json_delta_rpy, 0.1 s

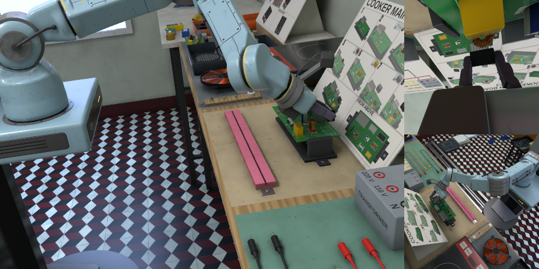R 694 -237 94, 79 0 -61, 1 100 1, 37. Camera 383 -993 469, 6 89 -45, 99 -12 -10

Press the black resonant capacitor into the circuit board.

{"arm": {"grip": 0.01}}
